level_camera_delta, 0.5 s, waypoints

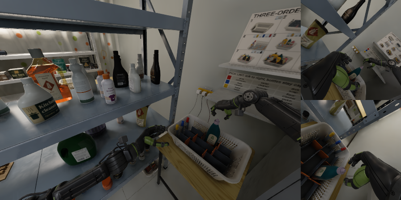R 442 406 503, 27 95 18, -64 4 76, 47, tips 15 16 124, 24 78 125, 6 78 125, -10 41 65, -22 39 60. L 64 380 325, 100 5 6, 6 2 -100, 74, tips 15 -2 124, 21 -91 125, 4 -91 125, -12 -92 121, -28 -93 108. Base. Head -7 30. Camera 1436, 0 50 87, 100 0 0

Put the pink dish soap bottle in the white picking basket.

R484493496500501502500t500499500i500500500m500500500l500499499 L497506491500500500501t500500500i500500500m500500500r500500500l500500500 B500500500
